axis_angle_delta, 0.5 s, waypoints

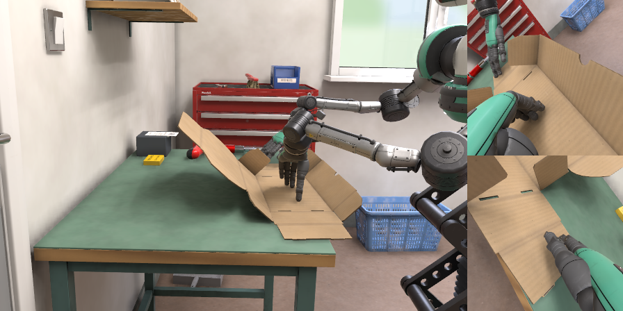R 514 -322 783, -11 -8 -99, 86 50 -13, 30, tips 56 104 74, 27 143 97, 4 155 99, -18 145 97, -40 123 85. L 509 28 796, 2 -3 -100, 4 100 -3, 96, tips 16 10 123, 21 -106 124, 3 -99 125, -12 -107 121, -28 -104 102. Base. Camera 624 1189 1152, 5 -97 -22, -100 -6 2

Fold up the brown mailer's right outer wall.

right position: -2.6 0.0 3.7; rotation: -0.09 0.21 -0.97 2.0; gripper: 2.9; thumb: 0.0 0.0 0.0; index: 0.0 0.0 0.0; middle: 0.1 -0.2 0.3; ring: 0.0 0.0 0.0; little: 0.0 0.0 0.0
left position: -0.7 0.2 -1.1; rotation: 0.37 0.25 -0.89 2.2; gripper: 9.6; thumb: 0.2 -0.2 0.1; index: 0.0 0.0 0.0; middle: 0.3 -0.4 0.2; ring: 0.0 0.0 0.0; little: 0.0 0.0 0.0
base: 0.0 0.0 0.0
